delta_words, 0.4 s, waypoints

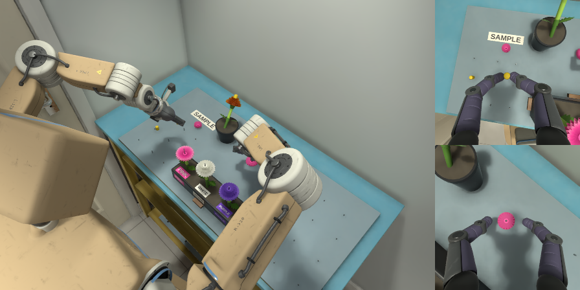R 87 842 646, 7 87 49, 99 0 -13, 55, tips 0 -36 146, 0 35 147. L -166 779 739, 29 86 41, 82 0 -58, 8, tips 0 11 146, 0 -13 146. Base. Camera 917, -3 78 63, 100 4 0

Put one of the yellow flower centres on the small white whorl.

R down 15 away 3 tipaway 1 ccw 2 open 1t500500500i500500500 L right 64 up 60 near 138 cw 26 close 8t500495498i500508497 B500500500
